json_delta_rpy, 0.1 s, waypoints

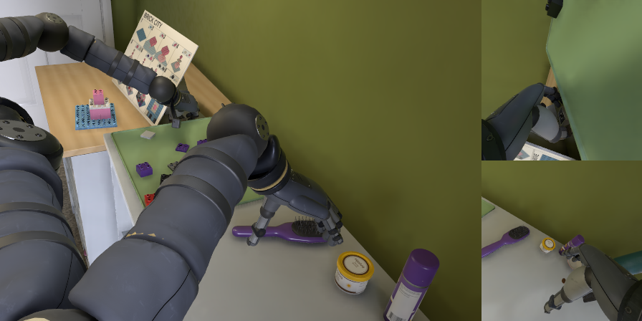R 370 -449 1051, 0 0 -100, 88 -48 0, 96, tips 15 -12 123, 21 106 124, 4 106 125, -13 107 122, -28 104 102. L 715 266 825, 15 57 -81, -97 25 0, 46, tips 15 -16 125, 24 -77 125, 7 -77 125, -10 -40 66, -21 -39 59. Base. Camera -37 -701 1492, 62 56 -56, 71 -70 9

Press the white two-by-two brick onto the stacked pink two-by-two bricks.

{"right": {"position": {"x": -0.2, "y": -0.2, "z": -0.1}}, "left": {"position": {"x": 0.4, "y": 2.3, "z": -2.9}, "rotation": {"roll": 0.0, "pitch": -0.1, "yaw": 0.0}, "thumb": {"thumb_x": 0.1, "thumb_y": 0.3, "thumb_z": -0.1}, "index": {"index_x": -0.1, "index_y": 0.4, "index_z": 0.1}, "ring": {"ring_x": -0.1, "ring_y": 0.0, "ring_z": 0.1}, "little": {"little_x": -0.4, "little_y": 0.0, "little_z": 0.1}}, "base": {"forward": -0.5, "left": 0.0, "turn_left": 0.0}}
